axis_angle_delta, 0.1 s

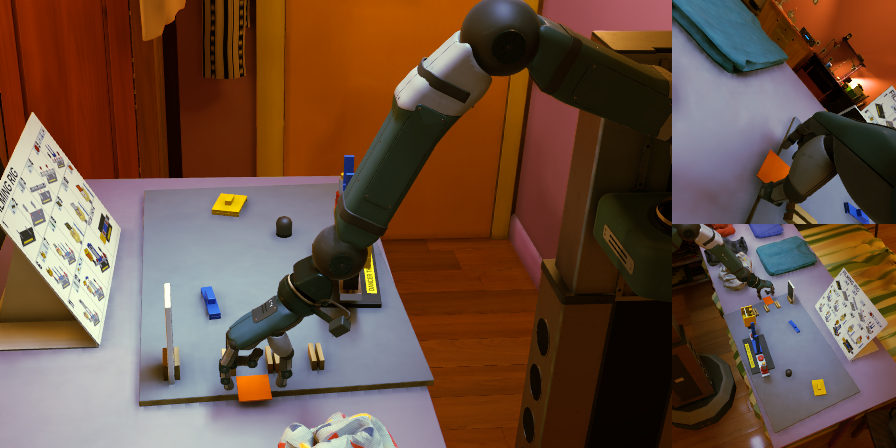R 45 -608 39, -7 -2 -100, 4 -100 1, 39, tips 15 9 124, 15 84 125, 6 43 74. Base. Camera 1181 -638 885, -88 11 -46, 10 99 4

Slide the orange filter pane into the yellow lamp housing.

position: 0.0 0.0 -0.6; rotation: -0.31 0.75 0.58 0.9; gripper: 3.9; thumb: 0.0 0.0 0.0; index: 0.0 0.0 0.0; middle: 0.0 0.0 0.0
base: 0.0 0.0 0.0
